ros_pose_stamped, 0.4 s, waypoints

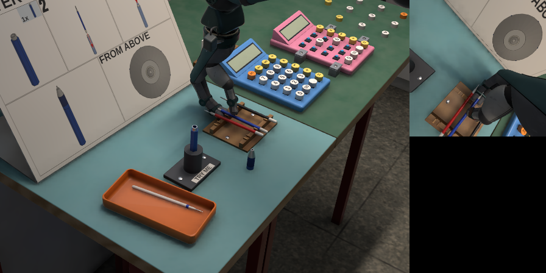R 595 -46 27, -60 -3 -80, 80 4 -60, 17, tips 15 30 124, 21 63 125, 4 63 125. Camera 70 752 735, 45 -63 -63, -79 -61 5
pose: {position: {x: 0.5948, y: -0.0460, z: 0.0271}, orientation: {x: -0.655, y: -0.687, z: 0.228, w: 0.217}}
gripper: {position: 0.0175}
thumb: {thumb_x: 0.0151, thumb_y: 0.0305, thumb_z: 0.1242}
index: {index_x: 0.0210, index_y: 0.0631, index_z: 0.1254}
middle: {middle_x: 0.0043, middle_y: 0.0629, middle_z: 0.1254}

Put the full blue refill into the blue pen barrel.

pose: {position: {x: 0.5690, y: -0.0496, z: 0.0716}, orientation: {x: -0.659, y: -0.691, z: 0.218, w: 0.203}}
gripper: {position: 0.0178}
thumb: {thumb_x: 0.0149, thumb_y: 0.0304, thumb_z: 0.1245}
index: {index_x: 0.0210, index_y: 0.0632, index_z: 0.1254}
middle: {middle_x: 0.0043, middle_y: 0.0635, middle_z: 0.1257}
